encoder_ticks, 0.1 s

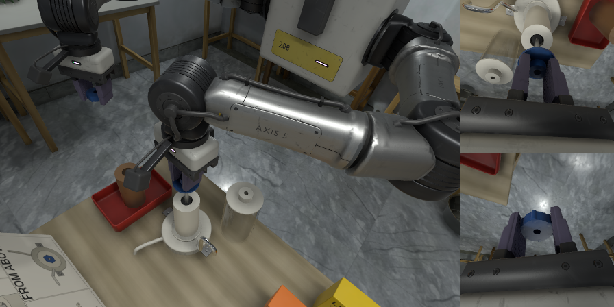R joints 91 42 -86 92 91 -94 -161, 573 -236 223, 0 0 -100, 50 -87 0, 35. L joints 92 21 -89 84 91 -92 63, 575 64 215, 0 0 -100, 0 -100 0, 21. Torso joints 307. Camera 761 279 581, -57 -39 -72, -66 74 12
3079,2528,1071,3089,3078,974,220,35,3091,2288,1038,3006,3088,1001,2768,21,307

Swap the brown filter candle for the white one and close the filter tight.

3078,2528,1071,3090,3078,974,220,0,3092,2288,1030,3007,3089,1009,2768,0,308
